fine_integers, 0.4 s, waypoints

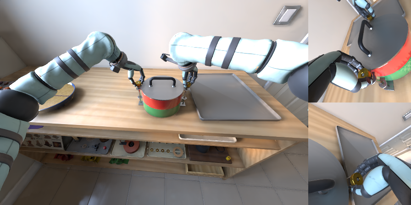R 644 -114 135, -1 1 -100, 66 -75 -1, 20, tips 7 23 104, 20 55 105, 5 57 105. L 644 120 136, 1 0 -100, -62 78 -1, 18, tips 22 -25 104, 20 -59 105, 3 -53 104. Base. Head 4 29. Camera 220 7 415, 72 6 -69, 7 -100 -2
64431,-11420,13513,-29267,-11120,48,2039,698,2309,10355,2018,5522,10499,540,5695,10473,64425,12027,13586,-10318,29607,-89,1797,2166,-2524,10381,1951,-5873,10519,334,-5289,10434,0,0,0,681,5037

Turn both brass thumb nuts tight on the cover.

64457,-11259,13744,-30930,-5671,-24,420,2065,5219,9147,1723,4005,9992,449,4194,9873,64107,11741,13631,-10193,29702,-36,432,770,-4532,9579,1846,-4511,10110,516,-4524,10142,-4,-2,-4,684,5057
